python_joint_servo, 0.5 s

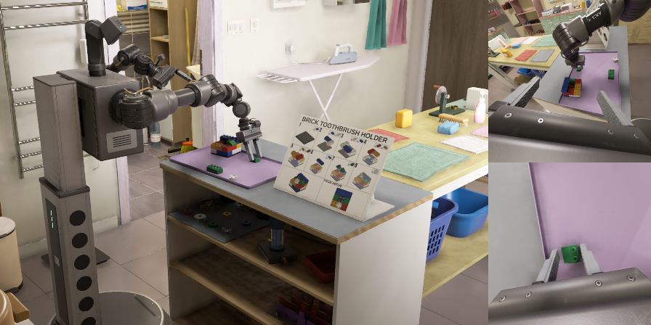R joints 94 -13 -135 36 -79 22 37, 665 -154 28, 7 -37 -93, -98 -20 1, 40. L joints 68 54 -36 132 -64 -4 -101, 506 167 291, 49 -75 -44, -85 -32 -42, 110. Torso joints 716. Base. Camera -842 -2090 870, 56 75 -33, 80 -60 0
right.servo_j([1.639, -0.222, -2.354, 0.626, -1.383, 0.377, 0.640])
right.gripper.move(0.040)
left.servo_j([1.192, 0.944, -0.622, 2.306, -1.121, -0.065, -1.763])
left.gripper.move(0.110)
torso.move(0.716)
base.move(0.000, 0.000, 0.000)

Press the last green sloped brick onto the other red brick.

right.servo_j([1.623, -0.225, -2.358, 0.619, -1.372, 0.365, 0.646])
